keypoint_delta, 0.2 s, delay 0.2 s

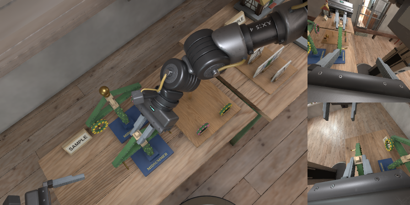R -121 579 166, -60 64 -48, -63 0 78, 21. L -243 555 1, 86 40 31, 38 -9 -92, 110. Base. Camera 1594, -12 90 41, 99 13 0

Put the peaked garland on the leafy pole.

R500504500487500516514500484 L500500500 B500500500
